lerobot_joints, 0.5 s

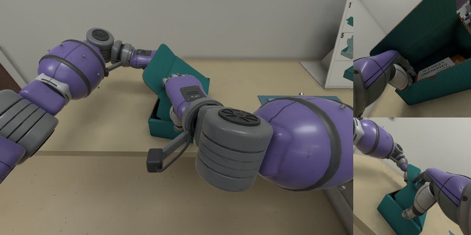R joints 102 33 -78 141 8 -94 78, 486 6 873, 49 14 -86, 84 21 51, 78, tips 15 4 125, 22 105 123, 3 90 125, -13 90 121. L joints 104 17 -49 42 117 -78 -80, 650 16 823, 0 -51 -86, 0 86 -51, 0, tips 7 -49 118, 21 -65 125, 4 -62 125, -12 -64 122. Torso joints 262. Base. Head 0 47. Camera 204 0 1144, 68 0 -73, 0 -100 0
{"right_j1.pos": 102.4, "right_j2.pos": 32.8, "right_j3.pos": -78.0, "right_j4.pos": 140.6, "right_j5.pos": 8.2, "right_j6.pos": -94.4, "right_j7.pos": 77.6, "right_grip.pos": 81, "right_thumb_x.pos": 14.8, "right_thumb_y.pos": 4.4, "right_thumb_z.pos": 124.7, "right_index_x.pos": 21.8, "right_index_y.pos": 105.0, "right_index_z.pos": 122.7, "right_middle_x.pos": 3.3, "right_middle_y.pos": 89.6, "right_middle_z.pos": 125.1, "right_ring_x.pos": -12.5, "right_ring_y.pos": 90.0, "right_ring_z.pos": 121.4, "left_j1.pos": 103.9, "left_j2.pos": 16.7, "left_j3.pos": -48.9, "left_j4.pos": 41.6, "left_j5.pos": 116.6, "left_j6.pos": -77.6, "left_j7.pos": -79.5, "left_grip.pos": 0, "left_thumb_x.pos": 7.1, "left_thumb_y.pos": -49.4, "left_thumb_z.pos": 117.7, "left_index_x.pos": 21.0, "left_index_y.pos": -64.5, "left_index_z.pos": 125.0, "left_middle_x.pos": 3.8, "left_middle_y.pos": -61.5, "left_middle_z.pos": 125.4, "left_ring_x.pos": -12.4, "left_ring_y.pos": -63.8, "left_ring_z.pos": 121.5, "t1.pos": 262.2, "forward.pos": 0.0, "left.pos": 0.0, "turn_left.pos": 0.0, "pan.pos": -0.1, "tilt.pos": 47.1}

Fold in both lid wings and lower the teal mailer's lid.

{"right_j1.pos": 107.0, "right_j2.pos": 31.6, "right_j3.pos": -73.8, "right_j4.pos": 138.1, "right_j5.pos": 20.3, "right_j6.pos": -96.3, "right_j7.pos": 75.1, "right_grip.pos": 57, "right_thumb_x.pos": 15.1, "right_thumb_y.pos": 4.0, "right_thumb_z.pos": 124.5, "right_index_x.pos": 20.3, "right_index_y.pos": 58.4, "right_index_z.pos": 121.5, "right_middle_x.pos": 3.7, "right_middle_y.pos": 89.5, "right_middle_z.pos": 125.5, "right_ring_x.pos": -12.5, "right_ring_y.pos": 90.1, "right_ring_z.pos": 121.4, "left_j1.pos": 104.1, "left_j2.pos": 18.1, "left_j3.pos": -48.9, "left_j4.pos": 45.2, "left_j5.pos": 115.8, "left_j6.pos": -77.7, "left_j7.pos": -77.1, "left_grip.pos": 49, "left_thumb_x.pos": 29.7, "left_thumb_y.pos": -1.2, "left_thumb_z.pos": 124.6, "left_index_x.pos": 21.0, "left_index_y.pos": -61.5, "left_index_z.pos": 125.0, "left_middle_x.pos": 3.8, "left_middle_y.pos": -64.3, "left_middle_z.pos": 126.1, "left_ring_x.pos": -13.5, "left_ring_y.pos": -60.3, "left_ring_z.pos": 121.5, "t1.pos": 260.8, "forward.pos": 0.0, "left.pos": -0.2, "turn_left.pos": -0.1, "pan.pos": -0.2, "tilt.pos": 47.1}
